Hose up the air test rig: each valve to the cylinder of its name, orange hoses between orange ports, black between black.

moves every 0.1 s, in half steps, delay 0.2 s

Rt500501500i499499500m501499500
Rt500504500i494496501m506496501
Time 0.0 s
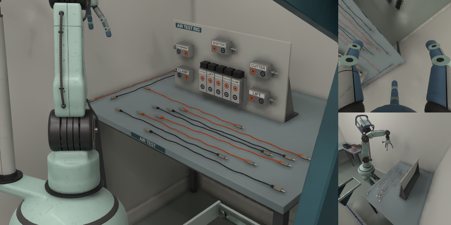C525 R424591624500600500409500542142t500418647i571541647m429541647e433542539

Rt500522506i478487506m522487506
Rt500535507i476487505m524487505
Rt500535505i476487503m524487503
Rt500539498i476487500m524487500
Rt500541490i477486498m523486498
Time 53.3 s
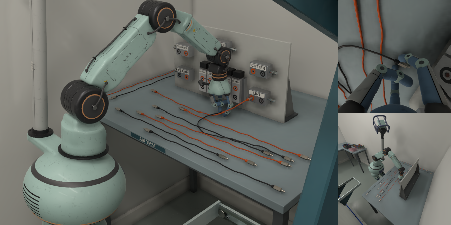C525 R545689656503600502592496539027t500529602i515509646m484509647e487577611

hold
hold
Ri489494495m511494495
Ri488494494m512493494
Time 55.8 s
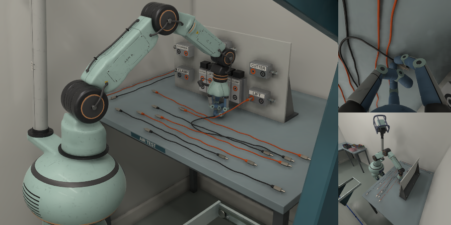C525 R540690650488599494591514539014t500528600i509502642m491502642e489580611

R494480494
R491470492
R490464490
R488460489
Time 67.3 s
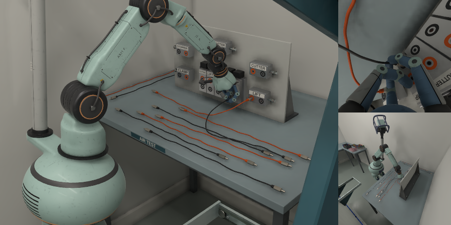C525 R556677660531590530565457563019t500527600i506489637m493489638e481566603

R497500497
R491500492
R490500490
R491500492i489506497m511503496
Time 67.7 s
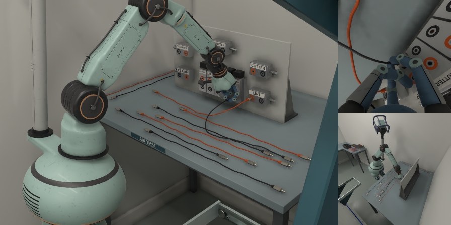C525 R554677658532590530565456563012t500527600i505496640m493496641e480565602

R493500493t500501501i489505496m512500494
R494498494t500501502i488504495m513498493
Ri488504494m514496491
Ri487504494
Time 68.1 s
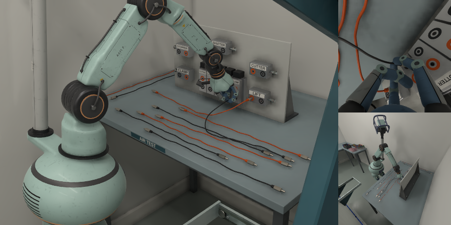C525 R553677657532590531565456562012t500528601i505502643m493503643e479564601

Rt500499498i486505494m515494490
Ri504504500m497502499
Ri507503499m493503499
Rm493503499
Ri507503499m492504500
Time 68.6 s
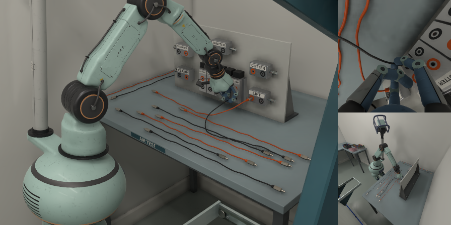C525 R553678657532590530565456563016t500527600i509505643m491505643e479564601

Rt500500501i506504503m494504503
Rt500501501i504503504m498502504
Rt500501502i500501503m501500503
Rt500501502i499500502m502500502
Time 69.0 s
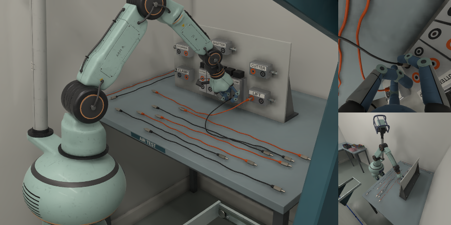C525 R553677657532590530564456562027t500528600i516509644m483509645e479563601

hold
hold
hold
R497486497
R494470494
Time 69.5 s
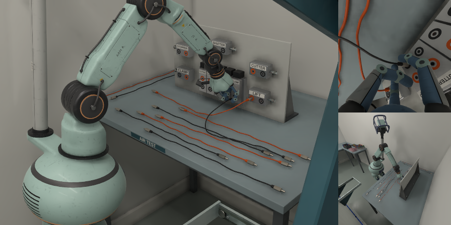C525 R553677656532590530564456562027t500529602i515509646m485509646e479564601

R488456489499496501500
R483450486499492501500
R480450483496480504500
R477454484494470506500
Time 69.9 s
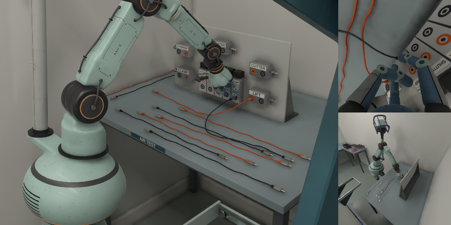C525 R550669654530590531563457565026t500529602i515509646m485509646e474558597

R476462485493468507500
R471468487492466506500
R471474489490466504500
R469480492490466504500
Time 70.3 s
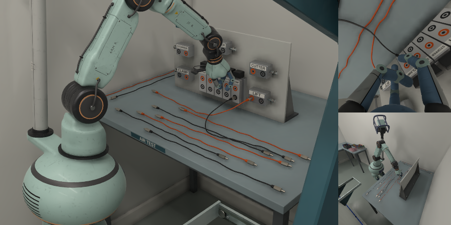C525 R544660651519593532547462580026t500529602i515509646m485509646e470554593

R467486496490466504500
R468490502492466503500
R468492505492466503500
R468496508492466503500
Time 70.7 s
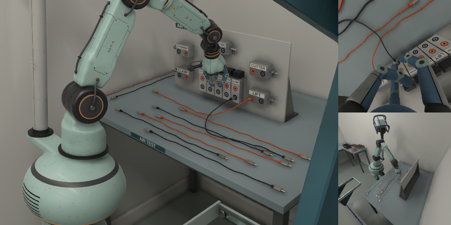C525 R537656650509595529525469592026t500529602i515509646m485509646e468553592

R471500511490466502500
R471502513490466502500
R471504516490466502500
R469506518492466500500
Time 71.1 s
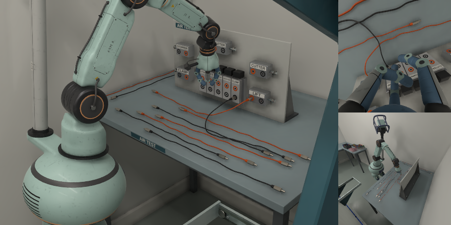C525 R530656652501597524500476597026t500529602i515509646m485509646e467553594

R471508519490466499500
R472510523490466499500
R474512525491468497500
R474514525491466497500
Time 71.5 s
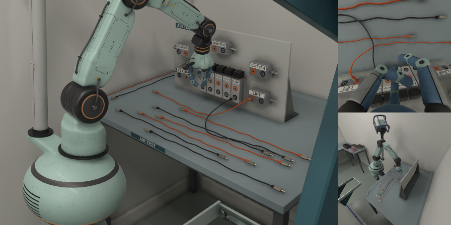C525 R523658656496599516475483595026t500529602i515509646m485509646e467554597

R472516526491466497500
R472518529491466497500
R474524530491466495500
R475530532494468494500
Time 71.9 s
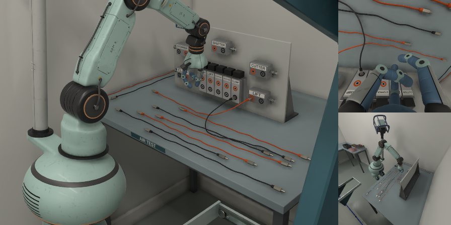C525 R517661661495600508450490586026t500529602i515509646m485509646e467557602

R477536530496474496500
R481540526496482496500
R488536516497490497500
R493530507
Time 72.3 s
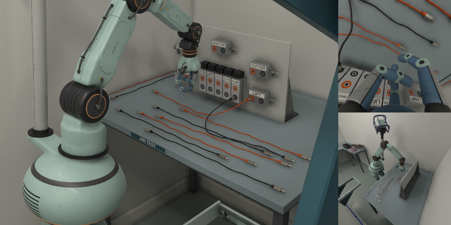C525 R512669668498600503434496575026t500529602i515509646m485509646e467560609

R499518501
hold
hold
hold
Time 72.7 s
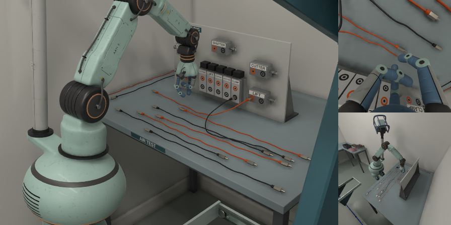C525 R511673669498600503433497574026t500529602i515509646m485509646e468562611

R497514494501498501500
R496530490501496501500
R495540487500494500500
R496544490500492500500
R496544493
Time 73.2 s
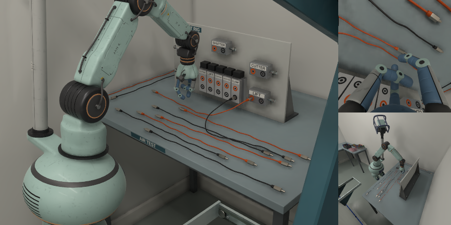C525 R511677667497600503431496573026t500529602i515509646m485509646e469563611

R496538496
R499530499
R500524500
R500516500
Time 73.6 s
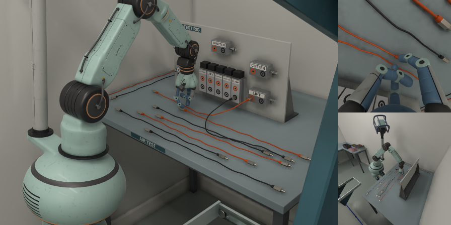C525 R510686666497600503429496570026t500529602i515509646m485509646e471566614

R500508500
R500504500
hold
hold
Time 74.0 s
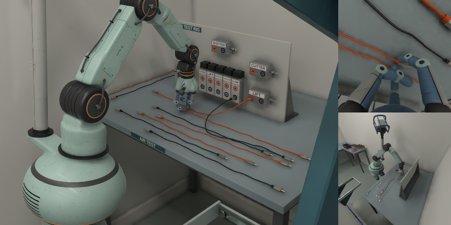C525 R510689666497600503429496570026t500529602i515509646m485509646e472567615

hold
Ri489493494m511494495
Rm512493494
Ri489494494m511493494
Ri489495494m511494493
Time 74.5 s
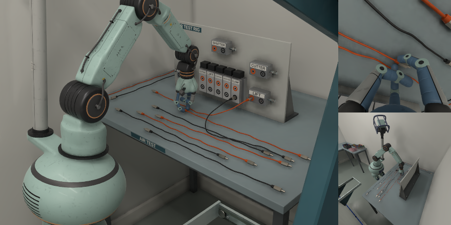C525 R510689666497600503429496570017t500529602i509504643m491505644e472567615

Ri488497494m512495492
hold
Ri489499495m513498493
Rt500499497
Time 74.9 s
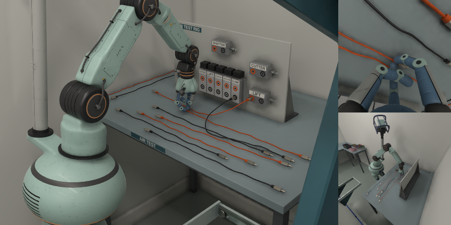C525 R510689666497600503429496570015t500529602i509501643m491502643e472567615

Rt500499498
hold
hold
hold
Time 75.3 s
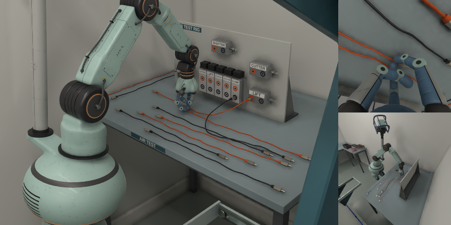C525 R510689666497600503429496570015t500528600i509501643m491502643e472567615

R499500501493500493500
R497502503486500486500
R497504503483500483500
R497502503484500485500
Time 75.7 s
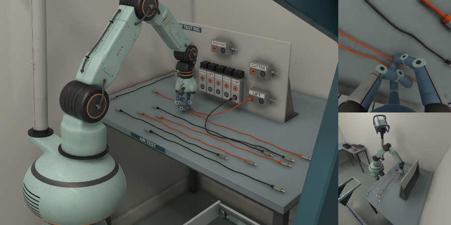C525 R510690666502600498429503571015t500528600i509501643m491502643e471568616

R499500501491500492500
R500498500
R500490500
R500478500
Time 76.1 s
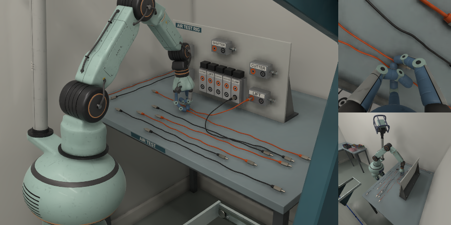C525 R510690666509599491430513570014t500527601i509501643m492502643e469569619

R500470500
R500466500
R500462500
R500462500
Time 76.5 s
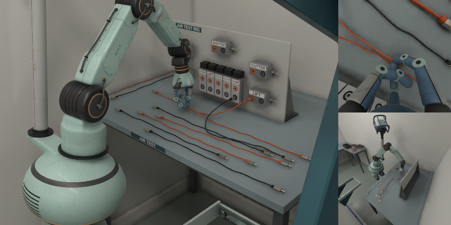C525 R510684666509599491430513570014t500528600i509501643m492502643e467566616

R499476499
hold
hold
R500500500499500499500
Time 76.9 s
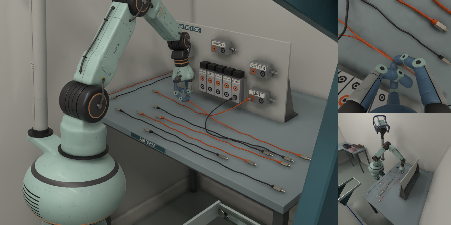C525 R510678666509599491430513570014t500527601i509501643m492502643e466563614

R500500500
hold
hold
R503478497501514501500
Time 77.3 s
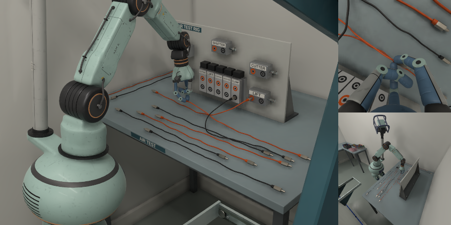C525 R510678666510599490430514570014t500528600i509501643m492502643e466563614

R506458494503528503500
R510456490504534504500
R514460486504538504500
R518466484504538501500
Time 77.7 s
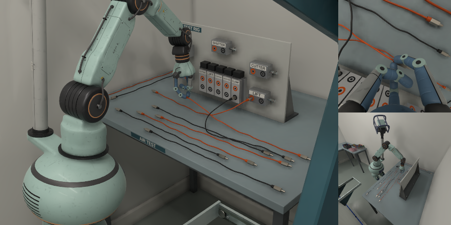C525 R511671665506599491443511581014t500528600i509501643m492502643e465561611

R518470484504536501500
R518474484504536501500
R518478484504536501500
R521480481504536501500
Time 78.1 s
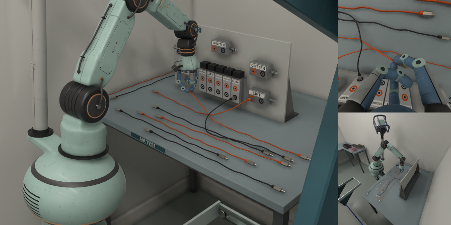C525 R514665661503600493468507594014t500527601i509501643m492502643e466559607

R522482483504536501500
R522484483504536501500
R521486484504536501500
R524486484504536498500
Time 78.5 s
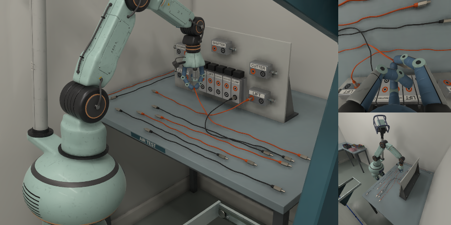C525 R519661658500600496495504600014t500528600i509501643m492502643e467557604

R527488484504536498500
R527492484504536498500
R528494485504536498500
R529494487504536498500
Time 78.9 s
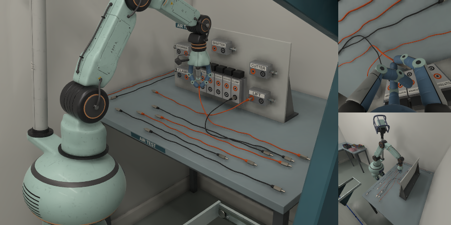C525 R525658654500600499523501597014t500527601i509501643m492502643e468557601

R528498488504536498500
R532502489504536498500
R535504492504536498500
R537508496504536496500
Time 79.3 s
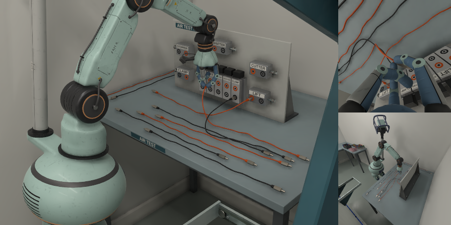C525 R531658652501600502549497587014t500528600i509501643m492502643e470557600

R537512499504534496500
R540518505503534497500
R543526510503530497500
R541530517503518497500
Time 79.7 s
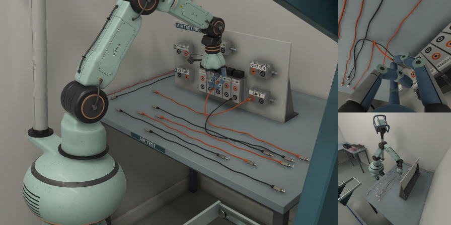C525 R540660652504600504571494571014t500528600i509501643m492502643e475561601

R534528519
R523524516
R516518512
R507508507
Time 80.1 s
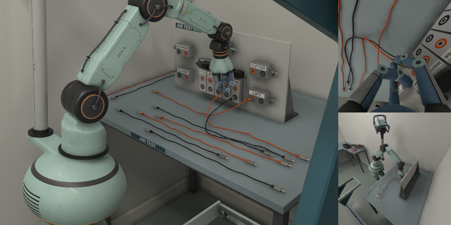C525 R547666655505600505576493565014t500527601i509501643m492502643e481567605

hold
hold
hold
hold
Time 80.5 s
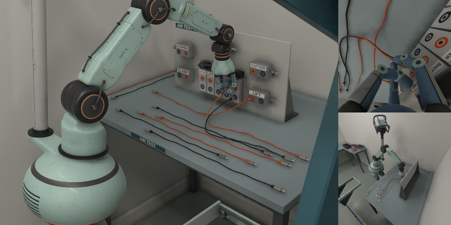C525 R548667656506600505576492565014t500528600i509501643m492502643e482568606

R506498500499500501500t500501502
R510494501496500504500
R514492503496500504500
R514494503496500504500t500500498
R510500501
